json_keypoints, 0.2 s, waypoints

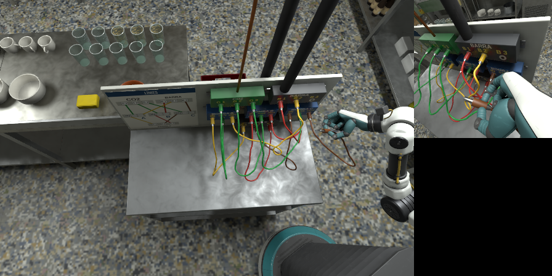R 581 -141 1165, 6 78 -62, 91 -31 -29, 3, tips 18 34 106, 19 58 108, 7 45 63, -11 43 56, -22 42 50. Base. Camera 529 396 2003, 30 -20 -93, -56 -83 -1
{"arm": {"points": [573.3, -234.6, 1239.5, 570.4, -137.5, 1168.1, 590.9, -144.5, 1161.5], "thumb": [17.7, 33.6, 106.5], "index": [18.8, 57.5, 108.4], "middle": [6.8, 45.1, 62.5], "ring": [-10.6, 43.0, 55.9], "little": [-22.2, 42.1, 50.5]}, "base": [0.0, 0.0, 0.000]}

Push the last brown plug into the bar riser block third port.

{"arm": {"points": [571.0, -240.5, 1231.3, 583.3, -138.5, 1168.4, 598.8, -147.8, 1159.7], "thumb": [19.9, 54.8, 92.9], "index": [23.5, 35.1, 91.2], "middle": [6.8, 45.1, 62.4], "ring": [-10.3, 42.8, 55.8], "little": [-21.8, 42.1, 50.4]}}
